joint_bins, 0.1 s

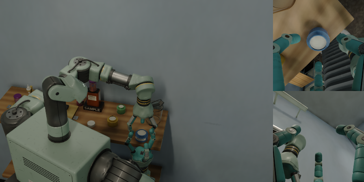R joints 33 22 -77 83 -12 135 -7, 374 -102 158, 0 1 100, 27 -96 1, 80, tips 0 -48 147, 41 24 147, -41 24 147. L joints 94 8 -99 83 -116 99 -47, 511 -21 63, 0 0 -100, -3 -100 0, 82, tips 0 49 147, 42 -25 147, -42 -25 147. Torso joints 400. Base. Camera -537 -597 1165, 69 40 -60, 53 -85 3

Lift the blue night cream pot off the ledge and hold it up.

128 128 128 128 128 128 128 143 128 128 128 128 128 128 128 128 128 128 128 128 128 128 128 128 148 128 128 128 128 128 128 128 128 128 128 128 128 128
